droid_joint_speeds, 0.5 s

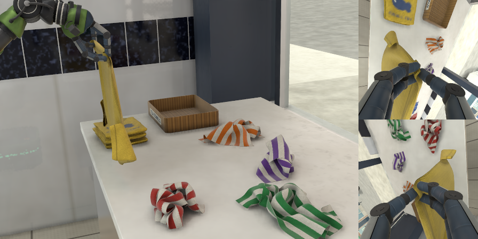R joints -11 -11 141 -20 -58 -158, 516 -188 437, 58 0 -82, -80 18 -57, 0, tips 0 -9 145, 12 6 146, -12 8 145. L joints -26 -7 137 -36 -63 -146, 519 110 436, 58 0 -82, 80 17 57, 0, tips 0 7 145, 12 -6 146, -12 -6 146. Torso joints 841. Base. Camera 338 -1486 644, 27 91 -30, 95 -30 -5

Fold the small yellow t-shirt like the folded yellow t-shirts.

[-0.02, -0.14, -0.02, -0.04, 0.08, 0.07, 1.00, 0.000, 0.000, 0.000, 0.000, 0.000, 0.000, 0.000, 0.000, 0.000, -0.05, -0.12, -0.02, -0.05, 0.03, 0.10, 1.00, 0.000, 0.000, 0.000, 0.000, 0.000, 0.000, 0.000, 0.000, 0.000, 0.000, 0.000, 0.000, 0.000]
